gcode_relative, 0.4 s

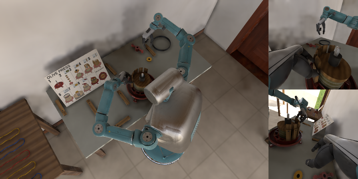R 461 -440 947, -26 22 -94, 64 77 0, 20, tips 15 22 125, 15 71 125, 6 43 74. L 440 -118 911, -55 -40 -73, -58 81 -1, 16, tips 15 -25 125, 15 -67 126, 7 -45 63. Base. Camera 114 457 2107, 20 -39 -90, -88 -48 1

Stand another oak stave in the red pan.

T1 G91 G1 X0.0 Y0.0 Z0.0 A0.0 B0.0 C0.0 S20.2
T2 G91 G1 X0.0 Y0.0 Z0.0 A0.0 B0.0 C0.0 S19.5
T2 M100 (thumb) 0.0 1.0 0.0
T2 M100 (index) 0.0 -1.2 -0.1
T2 M100 (middle) 0.0 0.3 2.4
